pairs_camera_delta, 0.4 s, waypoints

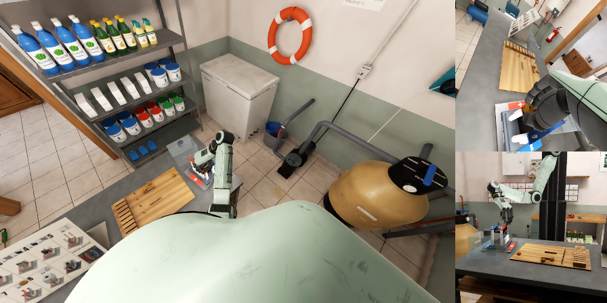R -131 101 881, 0 57 82, -99 13 -9, 19, tips 19 36 148, 31 75 150, 8 73 150, -13 48 80. Base. Camera 940, 0 -58 -82

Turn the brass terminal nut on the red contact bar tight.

position x=+0 y=+1 z=-1 rotation rx=-0.5 ry=+19.4 rz=+27.6 grip=-18 thumb thumb_x=+2 thumb_y=+19 thumb_z=-6 index index_x=-2 index_y=-9 index_z=-3 middle middle_x=-1 middle_y=-9 middle_z=-4 ring ring_x=+0 ring_y=+0 ring_z=-3 | base forward=+0 left=+0 turn_left=+0.0
